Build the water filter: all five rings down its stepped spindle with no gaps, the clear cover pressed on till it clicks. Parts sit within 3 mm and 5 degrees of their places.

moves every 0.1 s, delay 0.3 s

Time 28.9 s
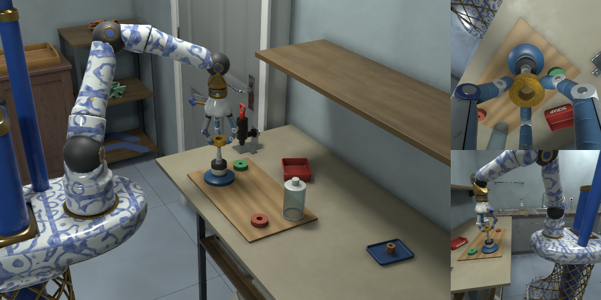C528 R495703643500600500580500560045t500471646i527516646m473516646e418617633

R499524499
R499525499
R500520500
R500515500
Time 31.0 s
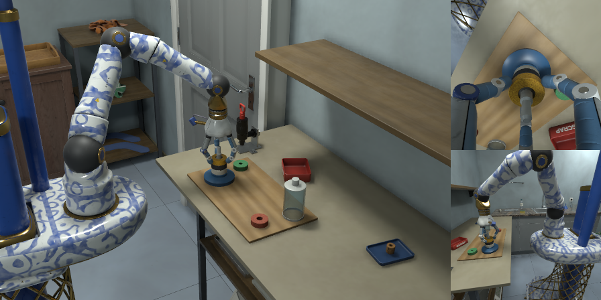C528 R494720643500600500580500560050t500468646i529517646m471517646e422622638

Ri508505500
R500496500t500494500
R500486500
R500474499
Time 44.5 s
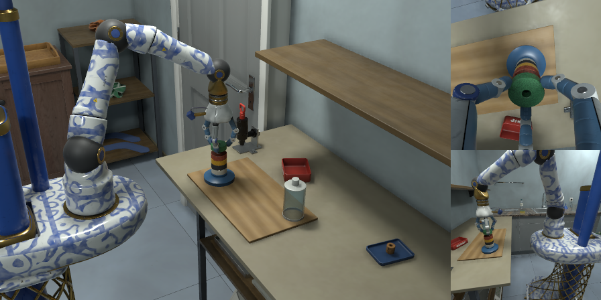C528 R495708643500600500523500597046t500470646i527515646m474515646e422614627

hold
hold
R500500500t500510496i487491495m513492495
R500499500t500503499i496497499m504498499
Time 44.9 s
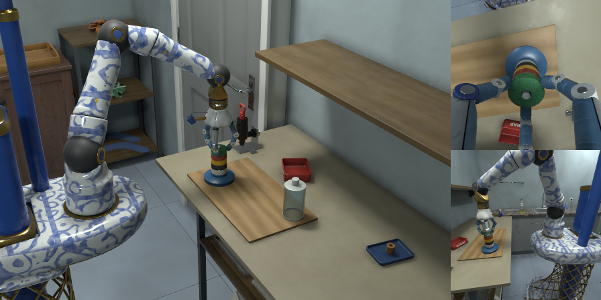C528 R495712643500600500523500597046t500469646i528515646m473515646e423615629

Rt500499500i501500500m499500500
Rt500499500i501501500m499501500
Rt500499500i501501500m499501500
Rt500498500i502501500m498501500
Rt500493500i505503500m494503500
Rt500487500i510507500m489506500
Rt500488500i510506500m489507500
R500499500
R500491499
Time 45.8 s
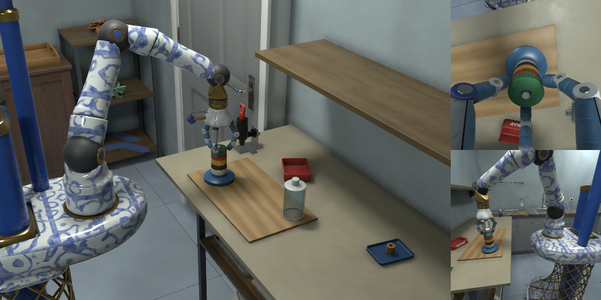C528 R495711643500600500523500597054t500465646i531517646m470517646e423615628

R501482499
R507477493i501501501
R516477485
R526481476e515503496
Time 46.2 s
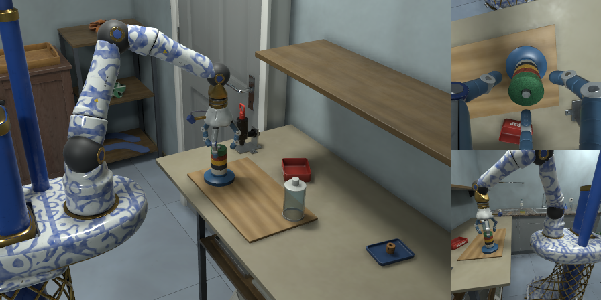C528 R495709643500600500523500597077t500453646i540523646m460524646e422613627

R533486468e523507498
R536492465
R537495464
R538497464
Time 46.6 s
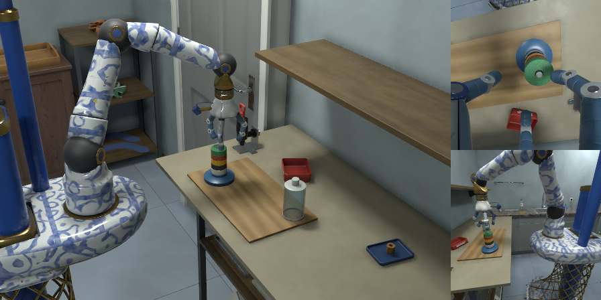C528 R503700635500600500523500597078t500453646i541524647m459524646e428614624

R538499464
R537501464e534517492
R537501464
R537502465
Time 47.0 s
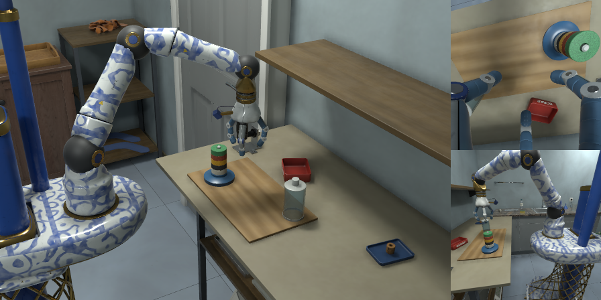C528 R518698621499600500523500597078t500453646i541524647m459524646e439618622

R537502464
R537504465
R536507466
R528510473
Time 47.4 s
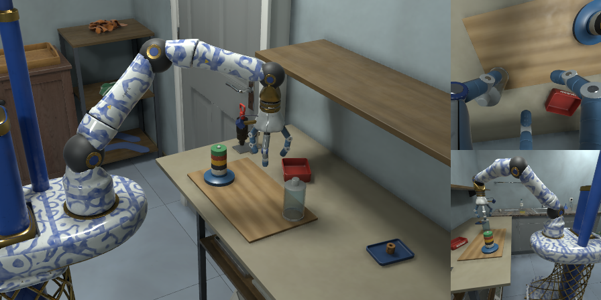C528 R534698606499600500523500597078t500453646i541524647m459524646e455626616

R518511483
R509508492
hold
hold
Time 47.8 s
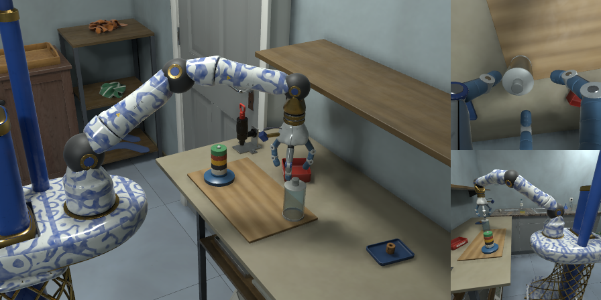C528 R550702591499600500523500597078t500453646i541524647m459524646e471638604

hold
hold
R501509500e502505505
R501520501
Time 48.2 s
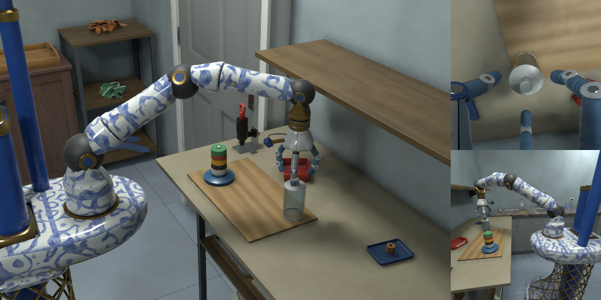C528 R551703590500600500523500597078t500453646i541524647m459524646e471638604

R501533501
R500540500
R500538500
R500533501
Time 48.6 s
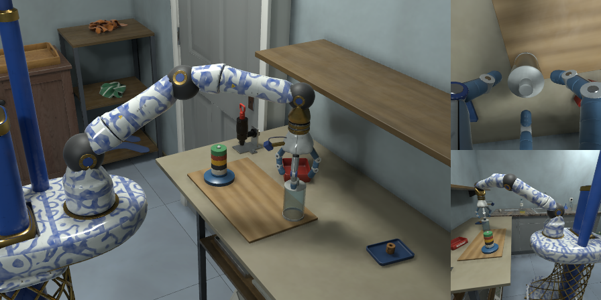C528 R551709590500600500522500597078t500453646i541524647m459524646e473641606

R500524500
R500517500
R500508500
hold
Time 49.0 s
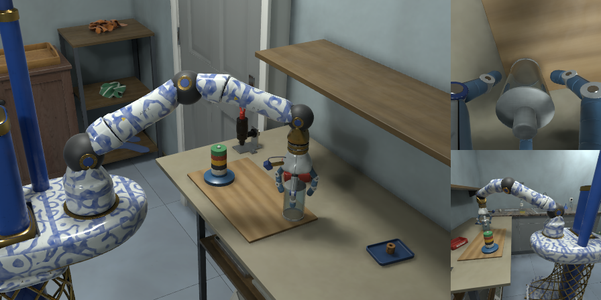C528 R551725590500600500523500597078t500453646i541524647m459524646e475646607

hold
hold
Rt500505501i495497500m505497501
Rt500511501i490494500m509494501
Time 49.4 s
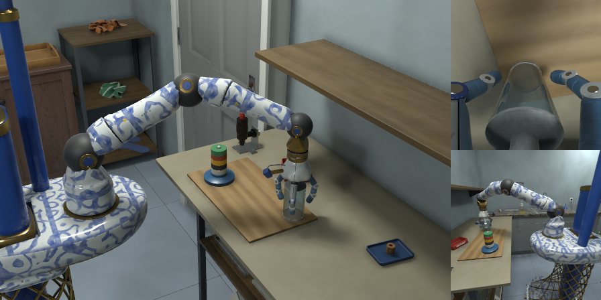C528 R552728590500600500523500597078t500453646i541524647m459524646e475646607

Rt500512500i489494499m510494500
Rt500504500i496498500m503498500
Rt500509498i489494497m511494497
Rt500520493i475485490m525485490
Rt500531487i463478480m537478480
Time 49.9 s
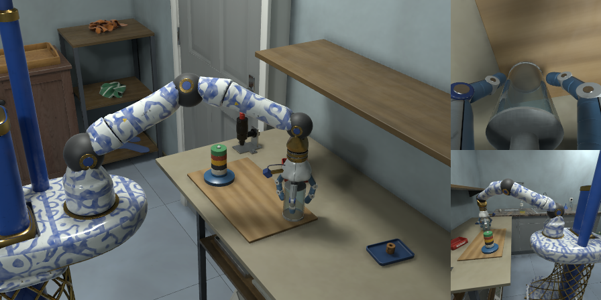C528 R552728590500600500523500597062t500462647i534520647m466520647e475646607

Rt500531486i462478479m538478479
R499493500m537479479
R499481500t500530487e496495502
R496467503
R492455508
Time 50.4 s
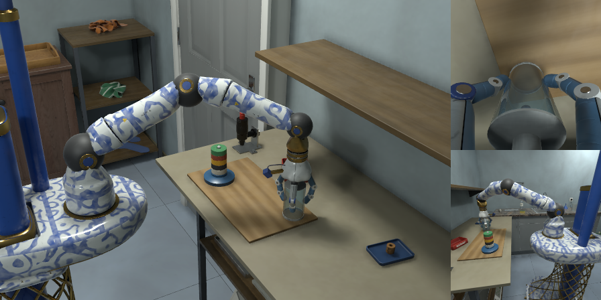C528 R551727590500600500523500597056t500465646i532519646m469518646e474646607

R486451514
R479454520
R472461527
R466470532e466473520
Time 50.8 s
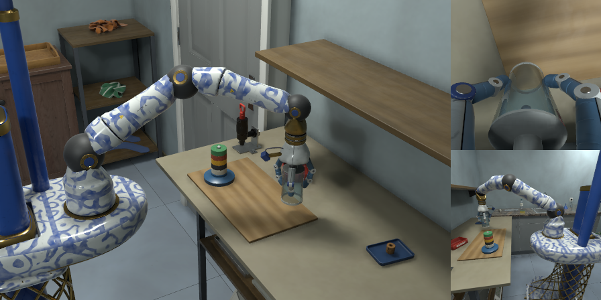C528 R548710594501600500523500597056t500465646i531519646m469519646e469637609

R463478536e463475521
R461486538i463476478e461477518
R459493538e461480515
R458497539e461482513
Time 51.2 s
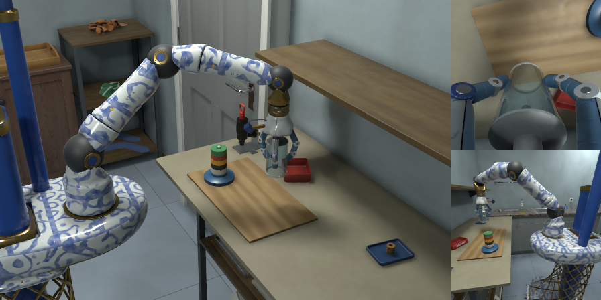C528 R534696607501600500523500597056t500465646i531519646m469519646e454625617

R459499539e463484510
R459500539e464486508
R459500539
R459499539
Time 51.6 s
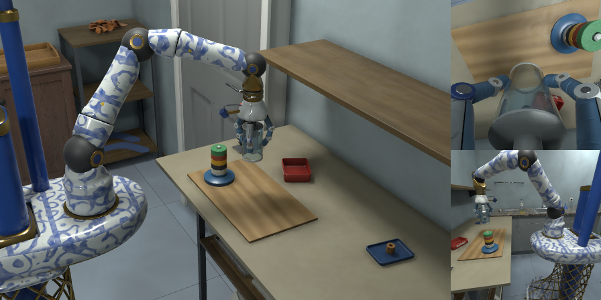C528 R519694621501600500523500597056t500465646i532519646m469519646e441618621

R465499534
R473500526
R483500516
hold
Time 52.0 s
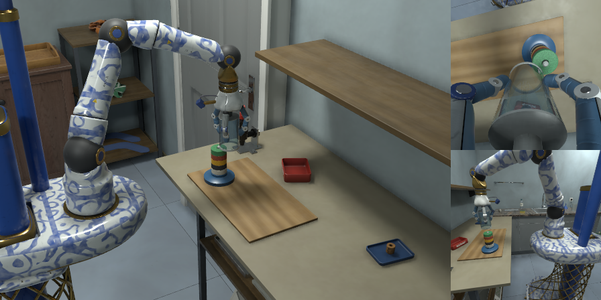C528 R501694637501600500523500597056t500465646i532519646m469519646e425612623

R499500501
hold
R500499500
R500504500e499503504
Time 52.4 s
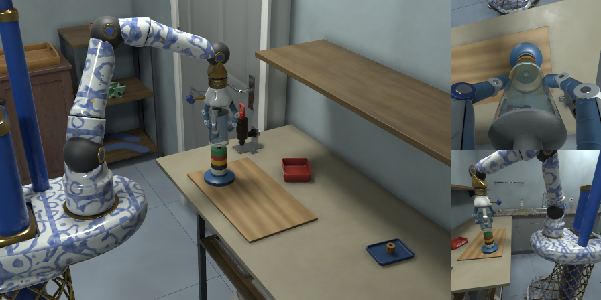C528 R495695643500600500523500597056t500465646i532519646m469519646e419610623

R500513500e501504507
R500521500e503505508
R500526499e504506508
R500533499e506509510
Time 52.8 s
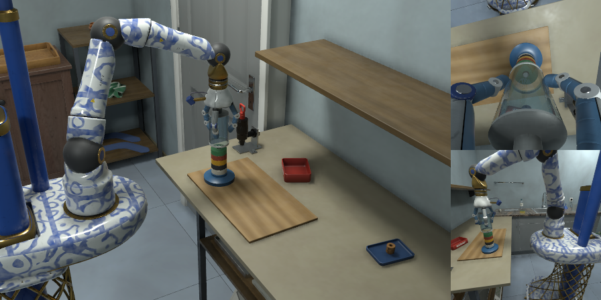C528 R495697643500600500523500597056t500465646i532519646m469519646e420611624

R500541500e509511513
R500540500e510512513
R500531499e508510510
R499521499
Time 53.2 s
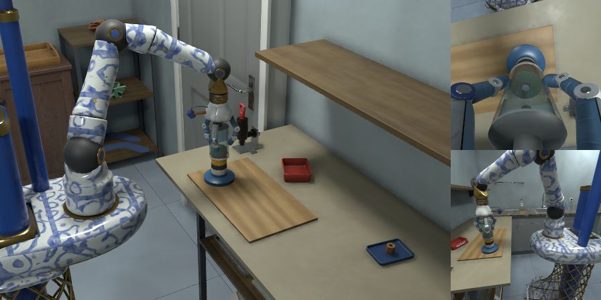C528 R495712643499600500523500597056t500465646i532519646m469519646e423615629

R499514500
R499509500
hold
hold
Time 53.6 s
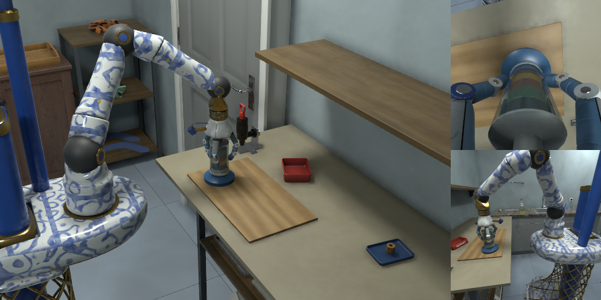C528 R495723643500600500523500597056t500465646i532519646m469519646e426619632

hold
R500505500
R500509500
R500511501
R500514501i463478479
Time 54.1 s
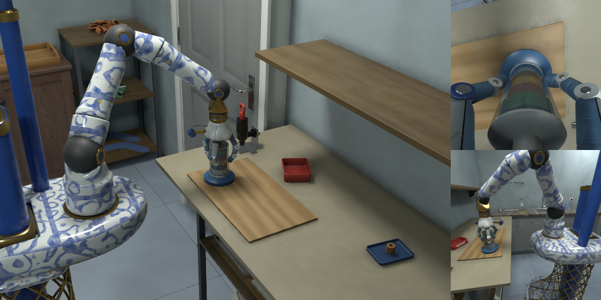C528 R495723643500600500523500597056t500465646i532519646m469518646e426619633

R500513501
hold
R500508501
R500503501
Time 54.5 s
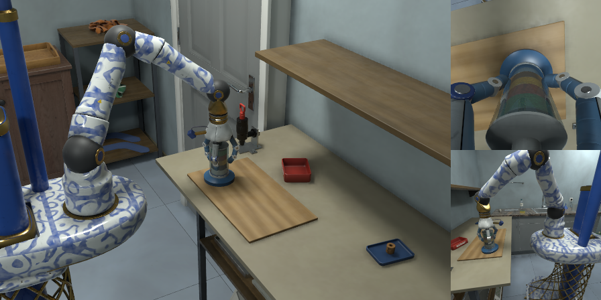C528 R495724643500600500523500597056t500465645i532518645m469518645e427619633

R500500501
R500497501
R500496500
hold
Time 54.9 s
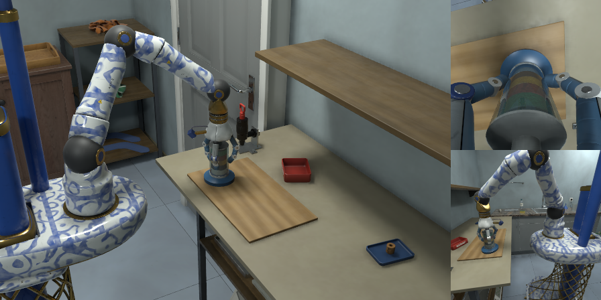C528 R495724643500600500523500597056t500465645i532518645m470518645e427619633

hold
R500499500
R500500500
R500500501
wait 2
Rt500516495i480489493m520489493
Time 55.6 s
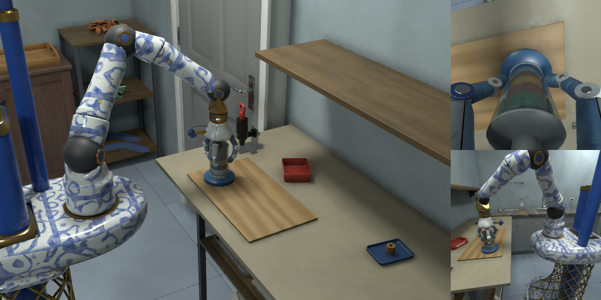C528 R495724643500600500523500597056t500464646i532518645m469518645e427619632

Rt500501500i499500500m501500500
Rt500499500i501500500m499500500
R500500500t500499500i501501500m499501500
Rt500499500i501501500m499501500
Rt500498500i501501500m499501500
Rt500491500i507505500m492505500
R500498500t500487500i510506500m489506500
R500490500t500490501i508505501m491505501
R500480500
R500468500e489490492
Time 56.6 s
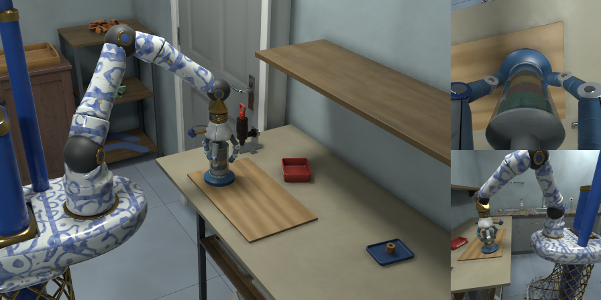C528 R495724643500600500523500597069t500457646i537521646m464521646e427619632

R500458500t500501500e487488489
R500454500e488487486
R499455498e490488485
R493461495e488487483
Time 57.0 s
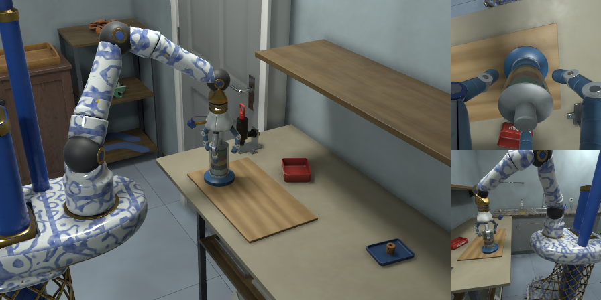C528 R495710643500600500523500597085t500449647i544525647m457525647e422615628

R487468491e485486480
R477477485
R470484481
R472490482
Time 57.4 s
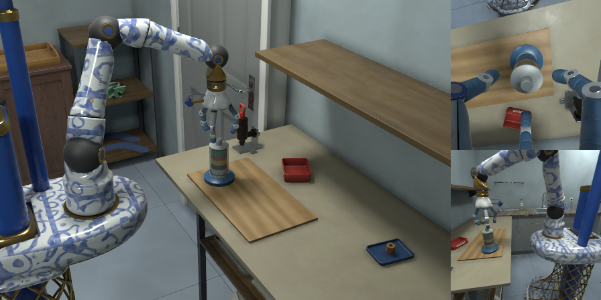C528 R492693641500600500523500597084t500450647i544525647m457525647e417609620

R480495487
R490498494
hold
hold
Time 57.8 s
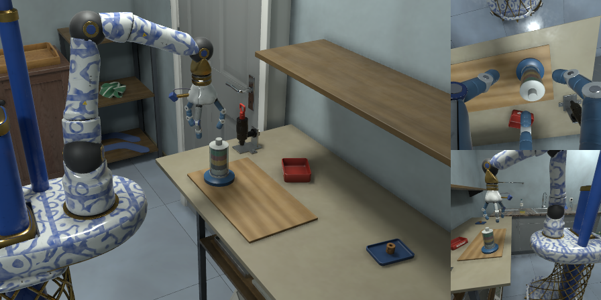C528 R481688634500600500523499597084t500450647i544525647m457525647e409601604

hold
hold
hold
hold
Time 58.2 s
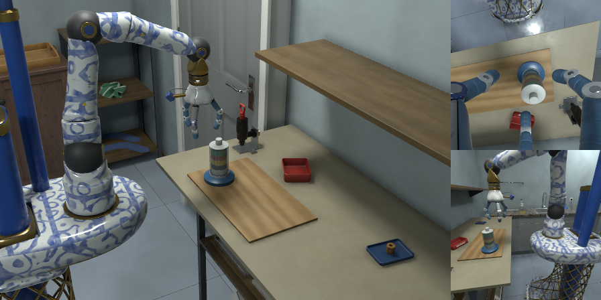C528 R480688634500600500523500597084t500450647i544525647m457525647e409601603

hold
hold
hold
hold
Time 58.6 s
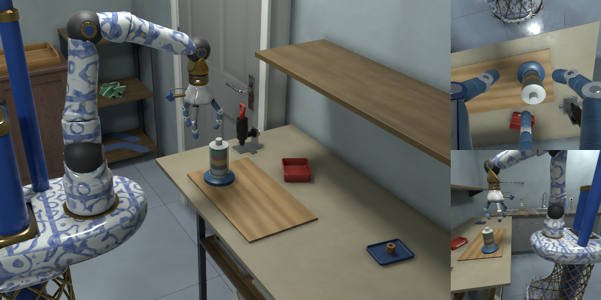C528 R480688634500600500523500597084t500450647i544525647m457525647e409601603

hold
hold
hold
hold
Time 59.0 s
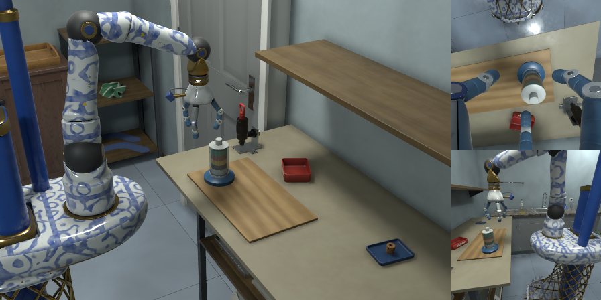C528 R480688634500600500523500597084t500450647i544525647m457525647e409601603

done
